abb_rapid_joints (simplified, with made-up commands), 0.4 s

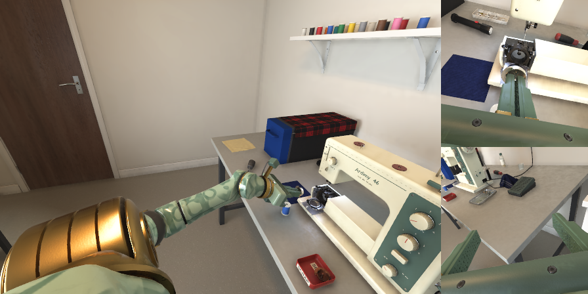R joints -52 33 58 117 -61 68 -104, 296 -452 157, 79 55 -26, 57 -82 0, 106. L joints 16 45 2 96 -132 39 -25, 615 435 106, 91 -17 -38, -19 -98 -3, 3. Torso joints 251. Base. Head 63 27. Camera 145 81 554, 41 79 -46, 89 -46 0
T_ROB_R: MoveAbsJ [-51.7,32.8,58.0,117.2,-61.3,67.8,-103.6], v10, fine, tool0;
T_ROB_R: g_MoveTo 105.5;
T_ROB_L: MoveAbsJ [16.1,45.1,2.3,96.3,-131.8,39.2,-25.5], v10, fine, tool0;
T_ROB_L: g_MoveTo 2.5;
Set_torso [250.6];
Set_base [0.0,0.0,0.0];
Set_head [62.7,27.3];

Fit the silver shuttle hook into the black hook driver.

T_ROB_R: MoveAbsJ [-51.7,32.8,58.0,117.2,-61.3,67.9,-103.7], v10, fine, tool0;
T_ROB_L: MoveAbsJ [29.3,38.6,-7.5,81.1,-127.0,32.7,-34.6], v200, fine, tool0;
T_ROB_L: g_MoveTo 0.0;
Set_base [0.0,-0.1,0.0];
